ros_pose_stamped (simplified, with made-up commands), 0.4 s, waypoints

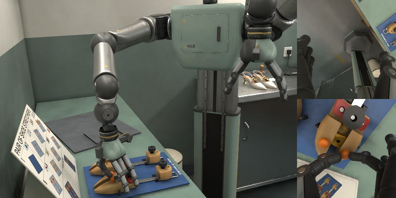R 637 -149 908, 1 3 -100, 18 98 4, 11, tips 0 -18 129, 23 78 145, 0 11 131, -23 78 145. L 498 256 1206, 0 0 -100, 0 -100 0, 126, tips 0 76 145, 23 -74 147, 0 -74 147, -23 -74 147. Base. Camera 1325 354 1429, -85 -45 -29, -45 89 -4
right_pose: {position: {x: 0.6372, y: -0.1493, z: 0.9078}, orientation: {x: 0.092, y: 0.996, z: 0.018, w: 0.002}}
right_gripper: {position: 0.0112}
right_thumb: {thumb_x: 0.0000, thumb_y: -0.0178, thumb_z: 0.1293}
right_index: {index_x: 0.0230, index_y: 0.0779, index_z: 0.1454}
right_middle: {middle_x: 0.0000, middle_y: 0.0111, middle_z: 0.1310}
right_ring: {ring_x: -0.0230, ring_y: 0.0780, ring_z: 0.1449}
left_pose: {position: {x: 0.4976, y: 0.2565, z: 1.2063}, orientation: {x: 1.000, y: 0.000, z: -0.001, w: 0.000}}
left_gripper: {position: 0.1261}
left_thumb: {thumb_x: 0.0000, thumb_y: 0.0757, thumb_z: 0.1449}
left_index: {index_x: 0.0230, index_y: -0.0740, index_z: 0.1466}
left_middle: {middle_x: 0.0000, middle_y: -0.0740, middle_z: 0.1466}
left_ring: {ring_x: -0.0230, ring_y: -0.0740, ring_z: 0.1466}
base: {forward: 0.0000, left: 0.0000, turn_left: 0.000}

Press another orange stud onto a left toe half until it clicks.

right_pose: {position: {x: 0.6373, y: -0.1492, z: 0.9025}, orientation: {x: 0.092, y: 0.996, z: 0.017, w: 0.002}}
right_gripper: {position: 0.0000}
right_thumb: {thumb_x: 0.0000, thumb_y: -0.0117, thumb_z: 0.1257}
right_index: {index_x: 0.0230, index_y: 0.0778, index_z: 0.1454}
right_middle: {middle_x: 0.0000, middle_y: 0.0010, middle_z: 0.1250}
right_ring: {ring_x: -0.0230, ring_y: 0.0776, ring_z: 0.1450}
left_pose: {position: {x: 0.4978, y: 0.2564, z: 1.2062}, orientation: {x: 1.000, y: 0.000, z: -0.002, w: 0.000}}
base: {forward: 0.0001, left: 0.0000, turn_left: 0.000}
